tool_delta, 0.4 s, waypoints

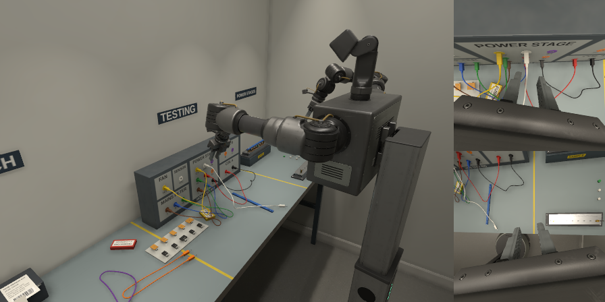R 436 398 1450, -41 91 11, 39 6 92, 30. L -78 547 1281, -32 89 32, 76 4 65, 30. Base. Camera 807, -1 37 93, 100 2 0

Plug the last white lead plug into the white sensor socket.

R501500499500500500500 L472518465488492533500 B500500500
